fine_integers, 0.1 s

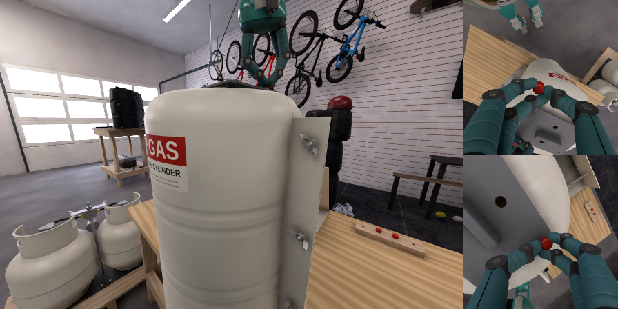R 535 -147 1146, 14 -18 -97, 6 -98 19, 0, tips 0 -6 143, 12 17 147, -12 2 143. L 375 4 1204, 1 -1 -100, 46 89 -1, 0, tips 0 11 145, 12 -13 146, -12 6 142. Base. Head -10 12. Camera 199 -16 1062, 96 -16 -21, -17 -99 0
53489,-14736,114602,29432,1073,2021,0,0,-564,14255,1152,1735,14735,-1152,246,14255,37522,355,120411,7464,30360,-174,0,0,1135,14503,1152,-1279,14593,-1151,558,14153,0,0,0,-1687,2161

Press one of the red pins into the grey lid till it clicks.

53593,-14748,114232,29437,1085,1978,0,0,1285,13155,1152,-1015,13435,-1151,-505,13905,37606,332,120338,7467,30353,-174,0,0,-525,13742,1151,1158,13325,-1151,1092,13843,-6,-7,0,-1669,2159
